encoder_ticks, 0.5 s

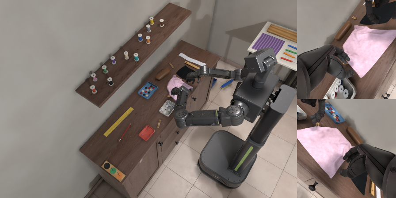R joints 24 20 -36 102 12 -78 32, 535 -104 289, 0 0 -100, 99 13 0, 28, tips 13 19 104, 20 60 105, 5 60 105, -8 34 55, -18 33 50. L joints 71 33 -99 95 38 -49 61, 554 66 288, 0 0 -100, -93 37 0, 28, tips 13 -19 104, 20 -59 105, 5 -60 105, -8 -34 55, -18 -33 50. Torso joints 770. Base. Camera -22 1014 1903, 38 -41 -83, -79 -60 -7
2323,2277,1639,3213,2182,1164,2410,28,13,19,104,20,60,105,5,60,105,-8,34,55,-18,33,50,2855,2426,924,3126,2480,1491,2742,28,13,-19,104,20,-59,105,5,-60,105,-8,-34,55,-18,-33,50,770,0,0,2048

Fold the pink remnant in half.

2293,2278,1630,3175,2169,1236,2406,29,13,19,104,20,60,105,5,61,105,-8,34,55,-18,33,50,2814,2406,919,3076,2447,1529,2742,28,13,-19,104,20,-59,105,6,-60,105,-8,-34,55,-18,-32,50,770,0,0,2048
